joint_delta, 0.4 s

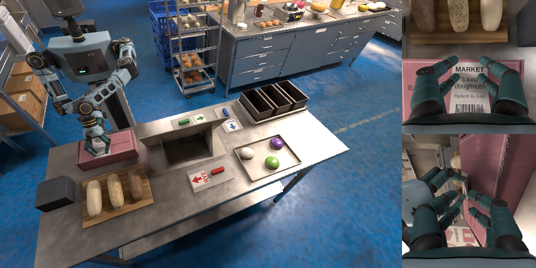R joints 24 2 -46 109 -29 -78 -134, 563 -11 103, 91 -1 -42, -42 1 -91, 18, tips 19 -29 131, 19 6 131, -19 7 132, -19 -26 132. L joints 95 2 -101 56 -106 66 -31, 659 -14 98, 50 -1 -87, -2 -100 0, 36, tips 18 26 131, 19 -26 131, -19 -26 131, -19 25 131. Torso joints 691. Base. Camera 1293 251 863, -58 24 -78, 36 93 2

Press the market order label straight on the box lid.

R500500500501501499499499t500500500i500500500m500499499r500501500 L496499497497498496499501t500500500i500500500m500497501r500503501
